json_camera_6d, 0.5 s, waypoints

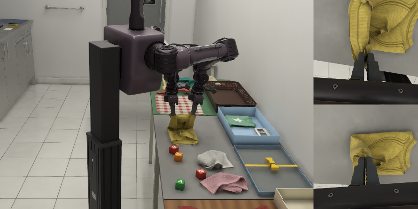R 203 44 2024, -15 90 42, 12 43 -89, 2. L 89 45 2006, 6 89 45, 11 44 -89, 5. Base. Camera 1705, 4 -93 -37
{"right": {"position": [0.203, 0.044, 2.024], "rotation": [0.981, 0.087, 0.172, 0.118, 0.435, -0.893], "gripper": 0.002}, "left": {"position": [0.089, 0.045, 2.006], "rotation": [0.992, -0.098, 0.073, 0.109, 0.439, -0.892], "gripper": 0.005}, "base": [0.000, 0.000, 0.000]}

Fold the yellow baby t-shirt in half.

{"right": {"position": [0.206, 0.074, 2.000], "rotation": [0.980, 0.088, 0.177, 0.113, 0.483, -0.868], "gripper": 0.000}, "left": {"position": [0.092, 0.075, 1.982], "rotation": [0.992, -0.100, 0.075, 0.115, 0.483, -0.868], "gripper": 0.000}, "base": [0.000, 0.000, 0.000]}
